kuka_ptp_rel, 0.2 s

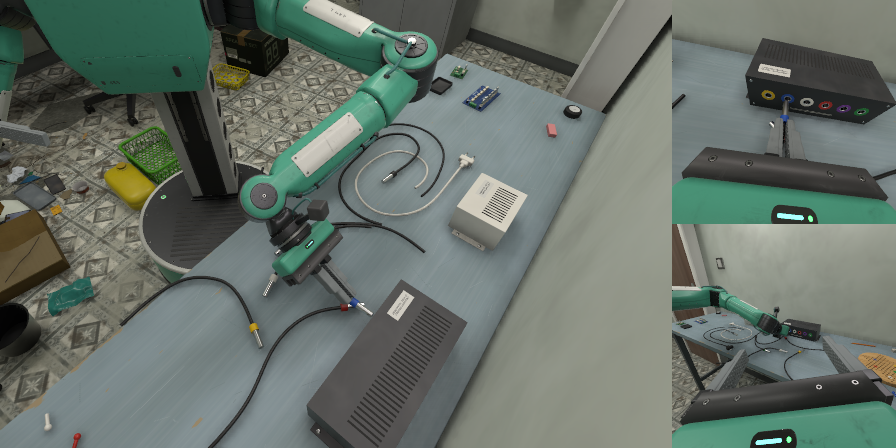R joints 34 26 -14 123 -94 61 -32, 541 -69 244, 30 95 -7, 94 -28 20, 110. L joints 85 50 -99 103 -152 91 105, 696 388 46, 59 59 -55, 71 -70 0, 5. Torso joints 507. Camera 963 318 602, -59 10 -80, 13 99 3

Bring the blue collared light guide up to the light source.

L: PTP_REL {A1 0.01, A2 -0.19, A3 0.10, A4 -0.54, A5 0.05, A6 -0.27, A7 -0.24}
L: GRIP(0.0)
